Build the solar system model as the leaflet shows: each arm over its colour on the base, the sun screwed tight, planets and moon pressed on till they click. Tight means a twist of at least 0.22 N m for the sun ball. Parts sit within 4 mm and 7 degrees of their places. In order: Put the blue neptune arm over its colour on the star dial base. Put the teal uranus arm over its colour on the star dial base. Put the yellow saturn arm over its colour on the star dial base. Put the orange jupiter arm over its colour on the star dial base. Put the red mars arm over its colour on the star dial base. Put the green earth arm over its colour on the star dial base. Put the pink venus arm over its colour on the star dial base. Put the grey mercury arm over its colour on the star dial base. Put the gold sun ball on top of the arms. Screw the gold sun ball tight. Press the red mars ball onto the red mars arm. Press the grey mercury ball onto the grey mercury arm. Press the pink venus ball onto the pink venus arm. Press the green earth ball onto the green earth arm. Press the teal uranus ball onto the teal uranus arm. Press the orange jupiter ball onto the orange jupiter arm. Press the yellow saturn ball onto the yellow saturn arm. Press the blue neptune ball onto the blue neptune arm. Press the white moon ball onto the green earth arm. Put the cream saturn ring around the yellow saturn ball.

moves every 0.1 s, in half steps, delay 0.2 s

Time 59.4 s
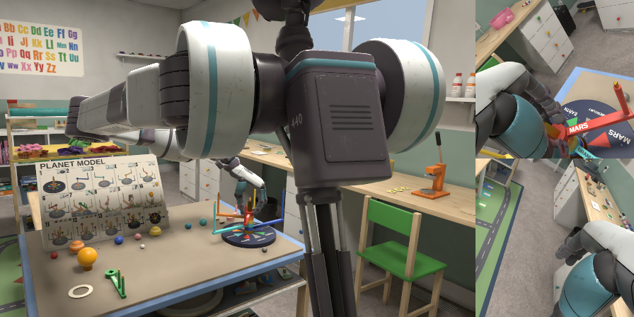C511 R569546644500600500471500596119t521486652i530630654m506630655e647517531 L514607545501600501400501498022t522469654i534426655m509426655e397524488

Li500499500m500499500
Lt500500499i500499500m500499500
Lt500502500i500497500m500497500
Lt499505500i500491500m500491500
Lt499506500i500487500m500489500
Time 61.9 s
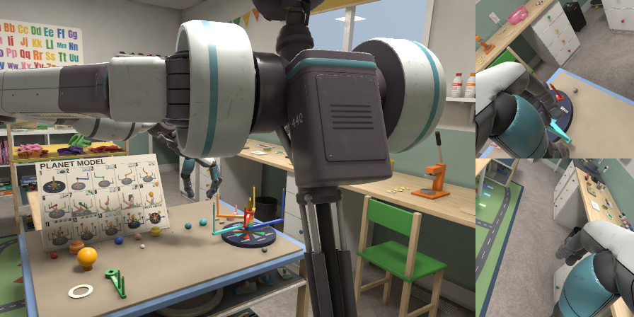C511 R569547644500600500471500596119t521486652i530630654m506630655e647517531 L465583509501600502402501480038t522471654i533413655m510413655e361507428

L398532426497490500500
L398536426499490502500
L398538426499490502500
L400540426497490500500
L401544428497490500500
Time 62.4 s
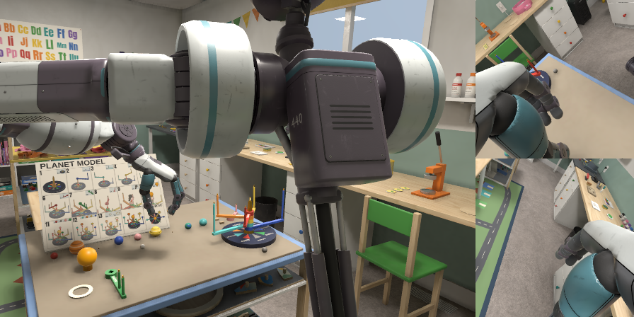C511 R569547644500600500471500596119t521486652i530630654m506630655e647517531 L438591489501600501404501471038t522471654i533413655m510413655e359507390

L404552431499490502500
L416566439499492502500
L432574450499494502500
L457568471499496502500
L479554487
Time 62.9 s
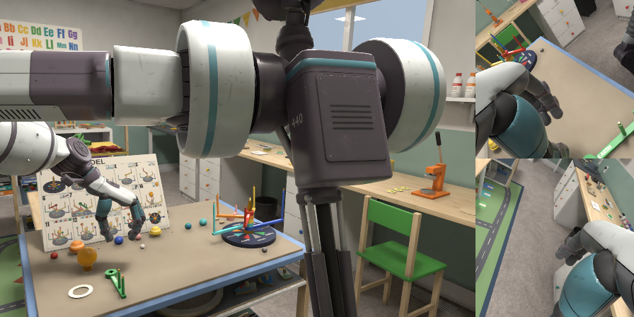C511 R569546644500600500471500596119t521486652i530630654m506630655e647517531 L415606472501600501407501464038t522471654i533413655m510413655e363503369

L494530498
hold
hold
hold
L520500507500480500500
